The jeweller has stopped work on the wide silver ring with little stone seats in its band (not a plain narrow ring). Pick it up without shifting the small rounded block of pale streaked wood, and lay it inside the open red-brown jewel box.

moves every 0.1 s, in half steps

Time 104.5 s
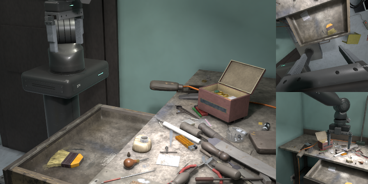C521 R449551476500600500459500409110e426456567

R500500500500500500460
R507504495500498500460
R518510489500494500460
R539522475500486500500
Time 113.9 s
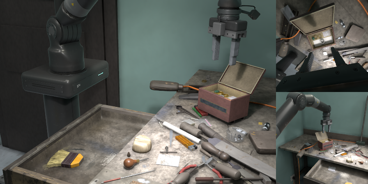C521 R566566491500600500554500416060e481489541

hold
hold
hold
hold
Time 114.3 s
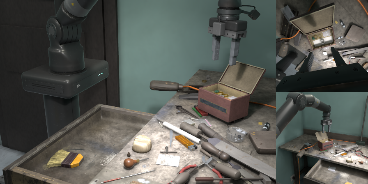C521 R566566491500600500554500416060e481489541

done
